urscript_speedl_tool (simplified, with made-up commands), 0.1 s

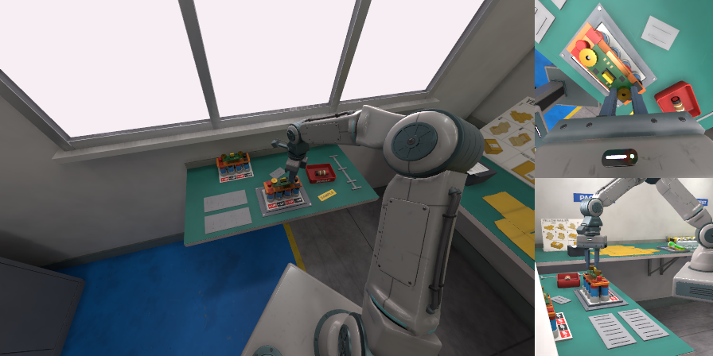R 106 572 493, -1 100 0, 37 0 93, 24. Base. Head 32 50. Camera 694, 0 76 65, 100 0 0

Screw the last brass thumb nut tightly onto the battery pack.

speedl(in_tool([0.003, 0.003, 0.002, 0.01, 0.00, 0.27]), a=5)
rq_move(164)
set_base([0.000, 0.000, 0.00])
set_head([0.00, 0.00])
